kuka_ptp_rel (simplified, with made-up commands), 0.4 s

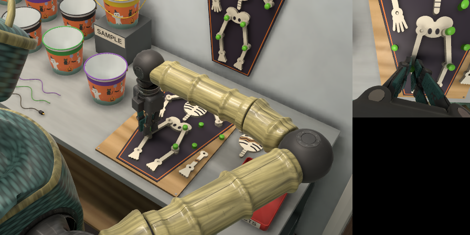R joints 95 19 85 115 94 85 -80, 565 120 57, 0 0 -100, -9 -100 0, 11. Torso joints 512. Camera -102 -589 1057, 53 47 -70, 70 -71 5

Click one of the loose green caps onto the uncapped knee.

PTP_REL {A1 -0.14, A2 0.01, A3 -0.17, A4 0.04, A5 -0.21, A6 -0.15, A7 -0.22}
GRIP(0.3)
